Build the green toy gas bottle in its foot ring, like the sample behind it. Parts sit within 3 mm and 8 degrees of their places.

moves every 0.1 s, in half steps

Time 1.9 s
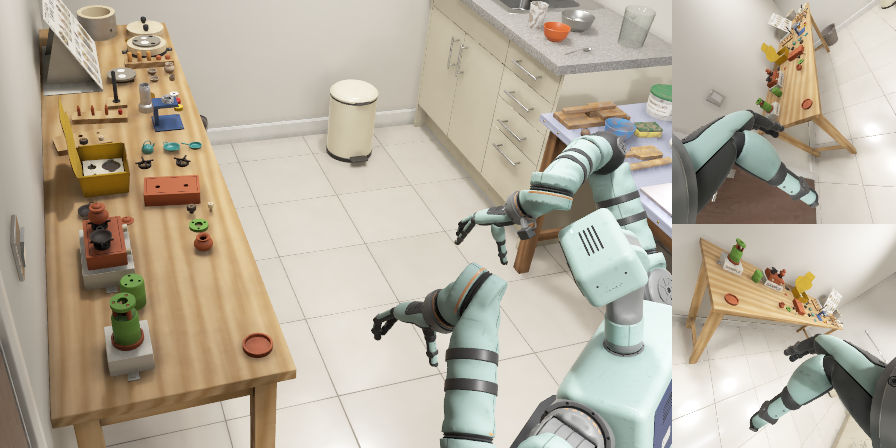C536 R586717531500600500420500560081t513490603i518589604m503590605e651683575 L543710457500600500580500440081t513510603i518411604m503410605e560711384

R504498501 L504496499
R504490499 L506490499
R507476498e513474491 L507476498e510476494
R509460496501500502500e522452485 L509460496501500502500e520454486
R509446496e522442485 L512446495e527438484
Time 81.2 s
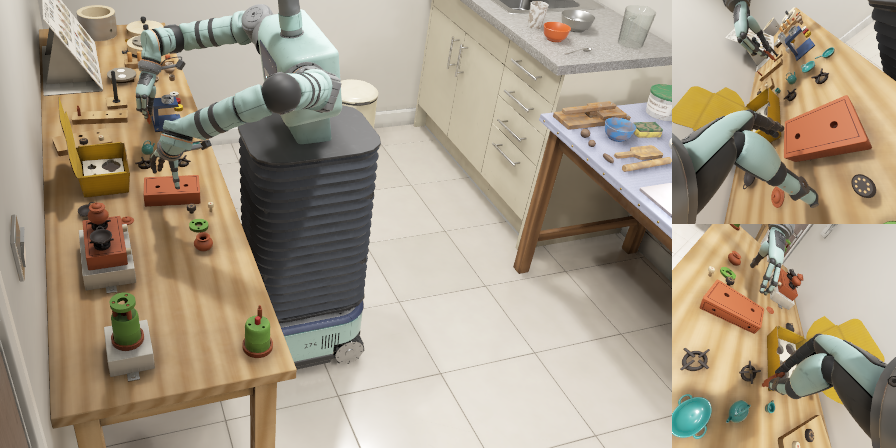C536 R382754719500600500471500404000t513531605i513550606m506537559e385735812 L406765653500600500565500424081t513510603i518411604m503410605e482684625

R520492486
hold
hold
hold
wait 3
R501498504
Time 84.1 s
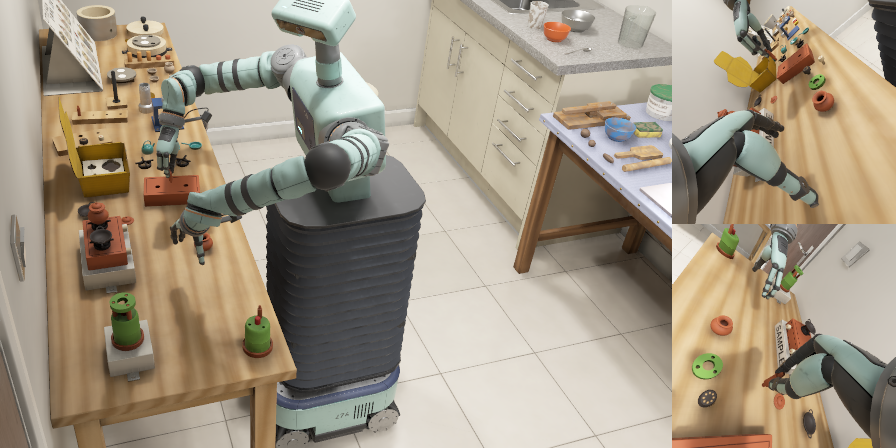C536 R412754640500600500470500404000t513531605i513550606m506537559e413734731 L435765575500600500565500424081t513510603i518411604m503410605e510684546

B498572499
B498572499
B499570500
B499567500
B499564499
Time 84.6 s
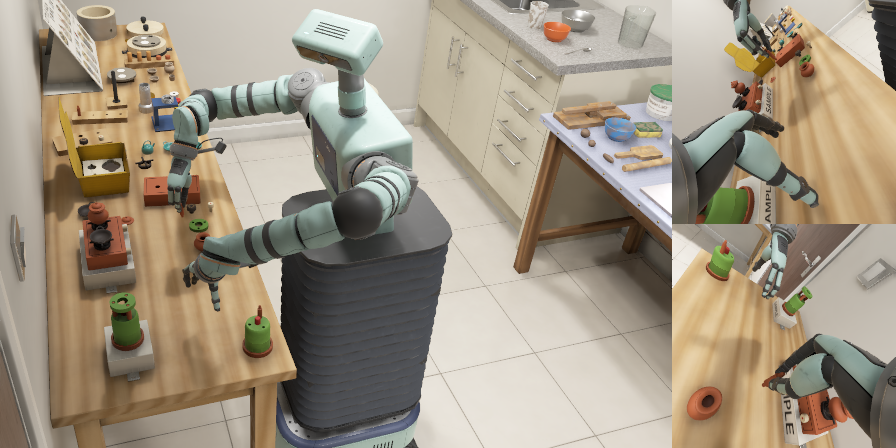C536 R425754603500600500470500405000t513531605i513550606m506537559e427734695 L448765538500600501565500424081t513510603i518411604m503410605e523684509

B499562499
B499558499
B499554500
B499549500
B499544499
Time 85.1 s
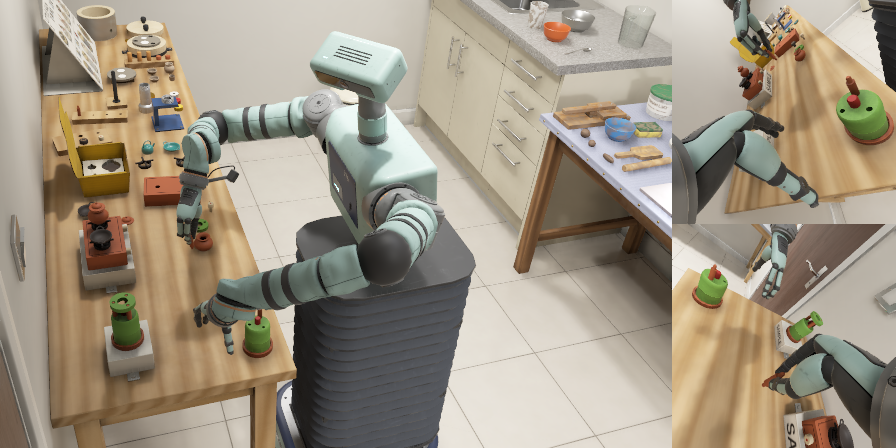C536 R435754574500600500470500405000t513531605i513550606m506537559e437734666 L458765509500600500564500424081t513510603i518411604m503410605e533684480

B499539499
B499533500
B500527500
B500520500
B500514500
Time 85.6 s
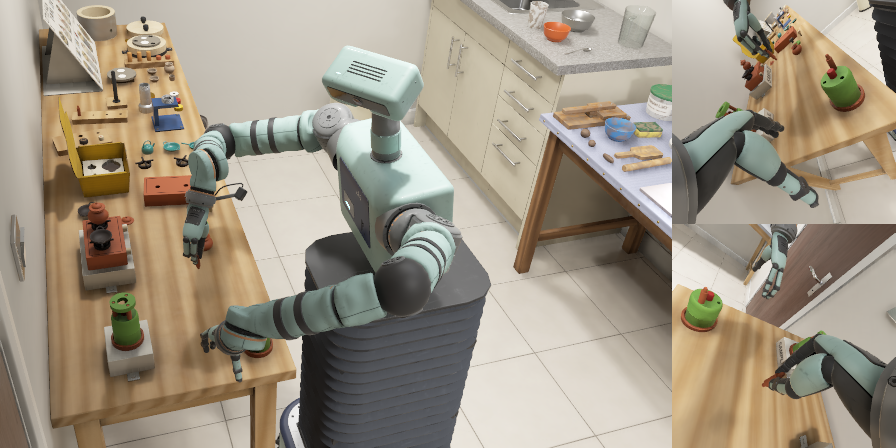C536 R441754558500600500470500405000t513531605i513550606m506537559e443734651 L463765493500600500564500423081t513510603i518411604m503410605e539684464

B500507500
hold
hold
hold
hold
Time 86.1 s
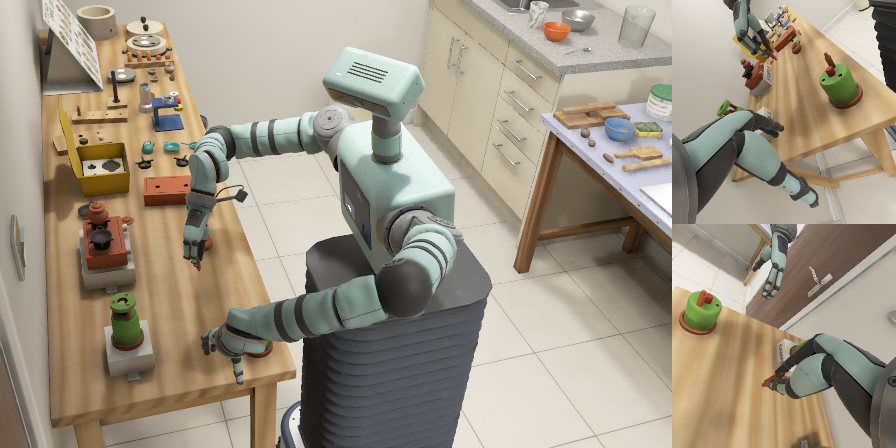C536 R441754558500600500470500405000t513531605i513550606m506537559e444734649 L464764493500600500564500423081t513510603i518411604m503410605e539684462

hold
hold
hold
hold
R517498488500498500500
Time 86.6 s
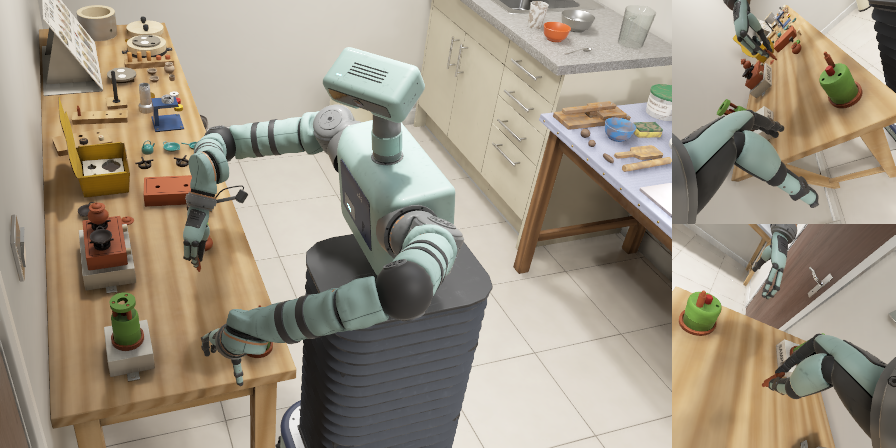C536 R441754557500600500470500405000t513531605i513550606m506537559e443734649 L464765492500600500564500423081t513510603i518411604m503410605e539684462

R536500470500496500500
R556502450500494500500
R569504437500492500500
R575502430498492500500
R577502428498492500500e509508414
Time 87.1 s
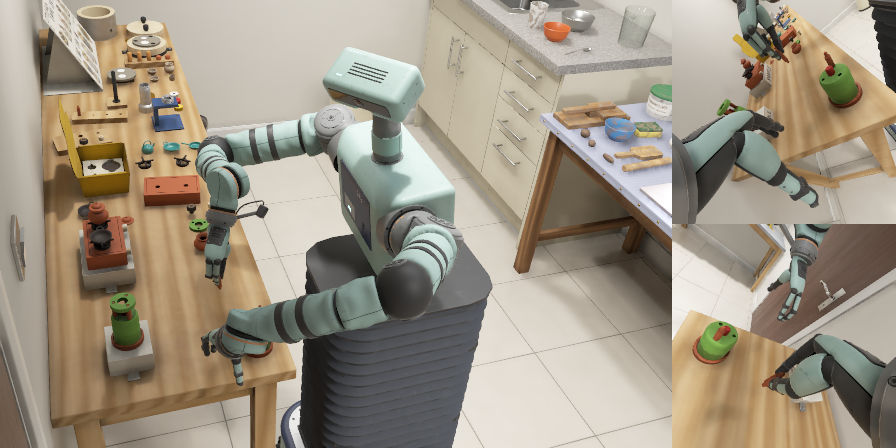C536 R456755543500600500475500403000t513531605i513550606m506537559e443734633 L464765492500600500564500423081t513510603i518411604m503410605e539684462

R576506432498490500500
R571512437498490500500
R550522457
R528526480
R512516495
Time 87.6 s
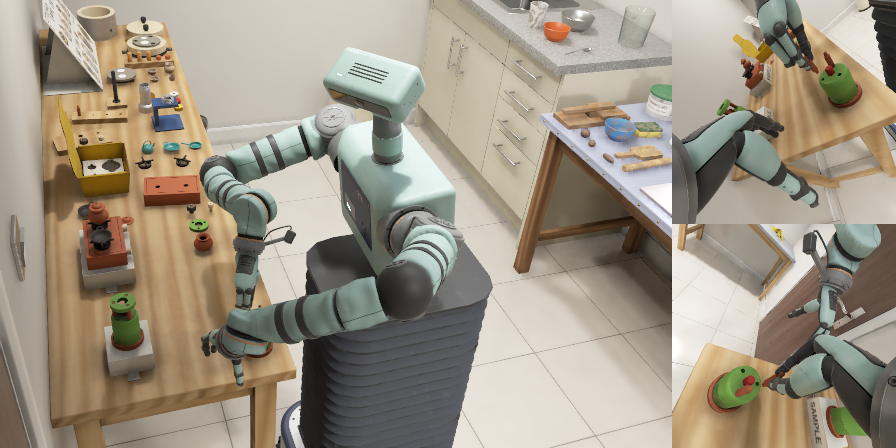C536 R471760528500600500481500402000t513531605i513550606m506537559e447737616 L464765492500600500564500423081t513510603i518411604m503410605e539684462

R504504501
hold
hold
R501496504496500501500
R501498504491500502500
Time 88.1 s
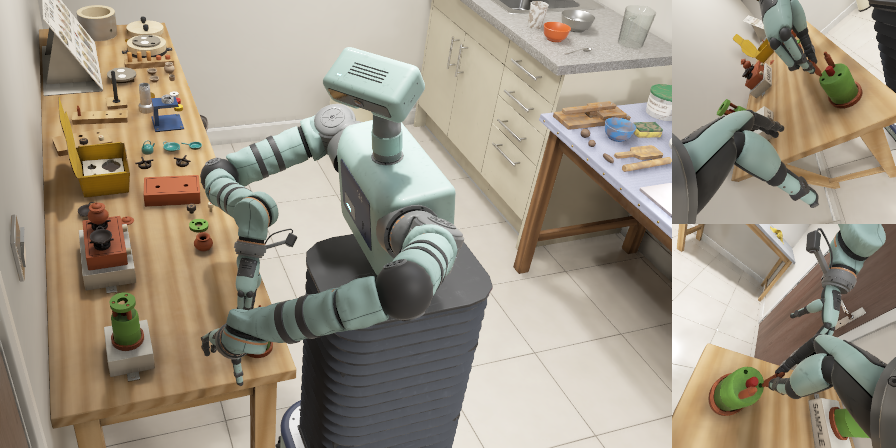C536 R472761528500600499481499402000t513531605i513550606m506537559e447738617 L464765492500600500564500423081t513510603i518411604m503410605e539684462

R502498507487500501500
R502498509483500502500
R501498506485500502500
R501498504489500502500
hold
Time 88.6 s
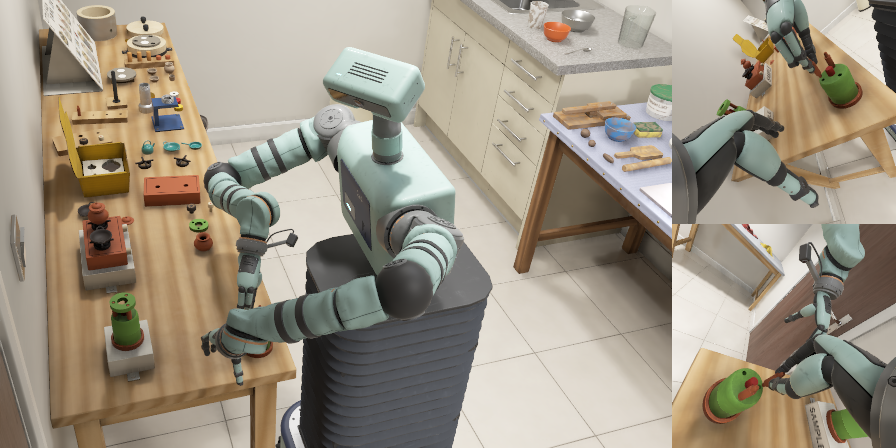C536 R472761529498599487481487403000t513531605i513550606m506537559e448744622 L464764492500600500564500423081t513510603i518411604m503410605e539684462

hold
hold
R503502503
R503506503
R501506502
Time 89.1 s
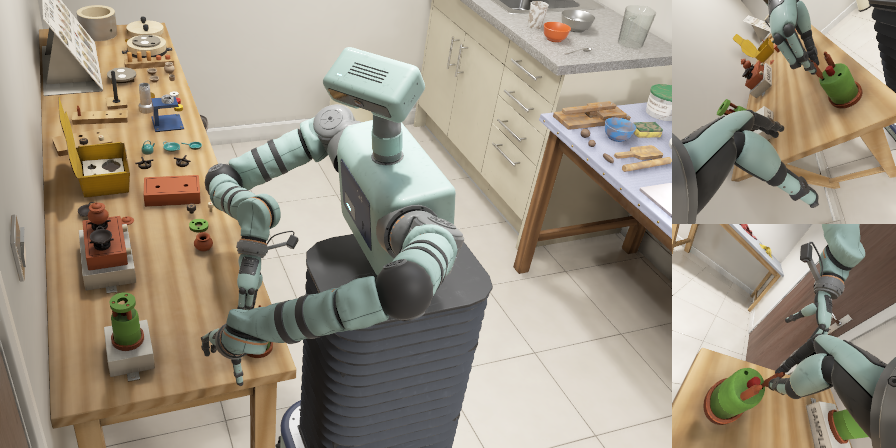C536 R472763528498599486481486403000t513531605i513550606m506537559e449745622 L464765492500600500564500423081t513510603i518411604m503410605e539684462

R501506502
R501506502
R501506502
R501506502
R501506504
